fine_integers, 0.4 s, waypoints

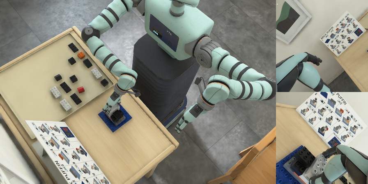R 474 60 934, 1 1 -100, 100 -6 1, 59, tips 12 6 105, 18 79 107, 4 77 106. L 399 395 1253, 0 0 -100, -100 0 0, 81, tips 13 10 103, 18 -89 104, 3 -90 105. Base. Camera 876 514 2324, -36 -28 -89, -72 69 7
47356,5951,93368,22849,21502,209,5931,1184,598,10475,1754,7867,10714,366,7713,10562,39880,39545,125293,22194,-22207,34,8060,1268,1033,10331,1784,-8902,10426,347,-8952,10525,0,0,0

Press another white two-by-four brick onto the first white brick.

47370,6023,92708,22850,21506,223,4433,1283,2098,10375,1737,7384,10793,337,6691,10431,39873,39521,125306,22197,-22211,34,8060,1268,1033,10331,1784,-8902,10426,347,-8952,10525,3,4,3
